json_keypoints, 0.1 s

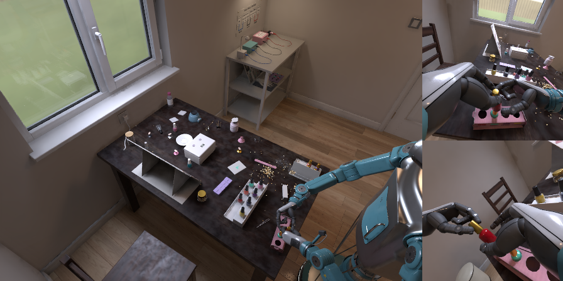R 442 111 884, -38 90 -21, 92 38 -2, 26, tips 15 18 124, 15 75 125, 6 44 69. L 432 133 925, 16 -75 -64, -97 -24 3, 3, tips 15 -35 124, 16 -61 125, 7 -45 63. Base. Camera 522 787 2058, 31 -64 -71, -90 -44 0
{"right": {"points": [487.1, 2.5, 908.8, 420.2, 101.8, 884.6, 463.1, 119.6, 883.5], "thumb": [15.1, 18.2, 124.2], "index": [15.0, 75.0, 125.3], "middle": [6.1, 44.1, 69.0]}, "left": {"points": [412.9, 223.1, 1001.1, 421.0, 129.9, 925.0, 443.7, 135.5, 924.2], "thumb": [15.2, -34.6, 123.9], "index": [16.1, -61.3, 124.9], "middle": [6.6, -44.6, 62.8]}, "base": [0.0, 0.0, 0.000]}

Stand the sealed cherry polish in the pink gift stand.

{"right": {"points": [487.8, 1.1, 909.8, 421.2, 100.6, 885.6, 463.4, 118.1, 884.6], "thumb": [15.1, 18.5, 124.3], "index": [15.1, 75.1, 125.1], "middle": [6.1, 44.0, 73.4]}, "left": {"points": [412.9, 223.1, 1001.2, 422.6, 130.4, 925.0, 442.0, 135.1, 924.4], "thumb": [16.3, -46.1, 120.3], "index": [17.7, -49.5, 121.0], "middle": [6.6, -44.7, 62.8]}}
